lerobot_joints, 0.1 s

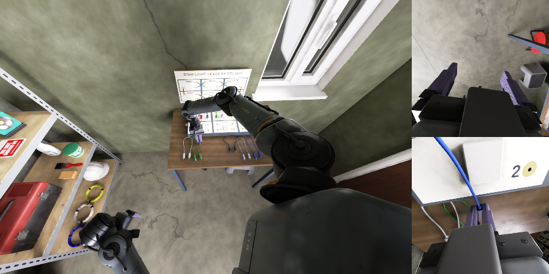R joints 63 52 -105 50 -62 15 153, 418 -530 829, -18 10 -98, -87 -48 11, 12. L joints 18 -5 -25 90 10 -108 15, 492 63 951, 0 0 -100, 0 -100 0, 94. Torso joints 548. Base. Head -69 57. Camera 185 -65 1668, 20 -50 -84, -93 -36 0
{"right_j1.pos": 63.5, "right_j2.pos": 52.1, "right_j3.pos": -105.1, "right_j4.pos": 50.4, "right_j5.pos": -61.7, "right_j6.pos": 15.1, "right_j7.pos": 153.4, "right_grip.pos": 13, "left_j1.pos": 17.7, "left_j2.pos": -4.8, "left_j3.pos": -25.0, "left_j4.pos": 89.8, "left_j5.pos": 10.4, "left_j6.pos": -108.1, "left_j7.pos": 15.3, "left_grip.pos": 100, "t1.pos": 547.7, "forward.pos": 0.0, "left.pos": 0.0, "turn_left.pos": 0.0, "pan.pos": -68.8, "tilt.pos": 57.2}

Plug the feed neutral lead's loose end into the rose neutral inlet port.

{"right_j1.pos": 64.8, "right_j2.pos": 54.0, "right_j3.pos": -104.5, "right_j4.pos": 53.0, "right_j5.pos": -63.1, "right_j6.pos": 14.1, "right_j7.pos": 153.6, "right_grip.pos": 0, "left_j1.pos": 17.7, "left_j2.pos": -4.9, "left_j3.pos": -25.1, "left_j4.pos": 89.7, "left_j5.pos": 10.4, "left_j6.pos": -108.0, "left_j7.pos": 15.4, "left_grip.pos": 100, "t1.pos": 547.9, "forward.pos": 0.0, "left.pos": 0.0, "turn_left.pos": 0.0, "pan.pos": -68.7, "tilt.pos": 57.3}
